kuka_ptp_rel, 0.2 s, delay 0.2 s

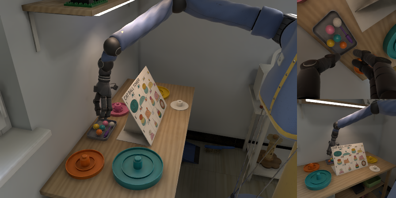R joints 102 17 -126 75 -45 21 21, 957 -33 134, 9 25 -96, -70 70 12, 31, tips 0 -28 176, 15 26 178, -15 26 178. Torso joints 721. Camera 584 960 827, 11 -86 -50, -99 -14 2

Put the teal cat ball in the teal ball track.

PTP_REL {A1 -1.36, A2 0.23, A3 -0.30, A4 -1.27, A5 0.58, A6 0.68, A7 -1.47}
GRIP(31.6)
